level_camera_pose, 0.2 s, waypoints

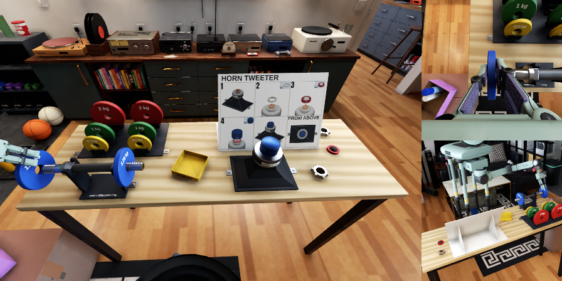R -531 398 337, -2 85 52, 100 0 4, 16. Base. Camera 1354, 0 70 72, 100 0 0
R367600334498585552600500504016 B500500500

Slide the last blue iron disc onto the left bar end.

R372598334498585552600500504000
